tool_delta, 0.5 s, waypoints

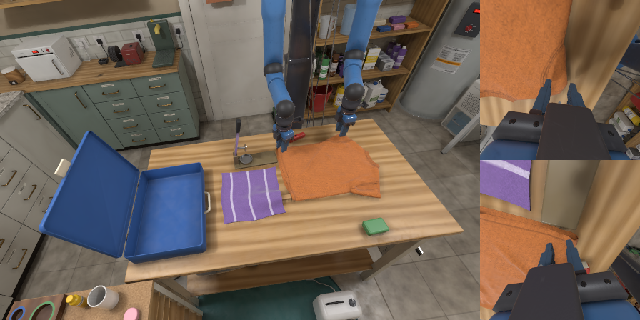R 137 783 744, 0 100 -1, -53 0 85, 26. L 441 784 830, 0 100 0, -13 0 99, 34. Base. Camera 837, -6 75 65, 100 8 0

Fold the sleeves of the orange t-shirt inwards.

R494516509500500547500 L503501504500500500497 B500500500
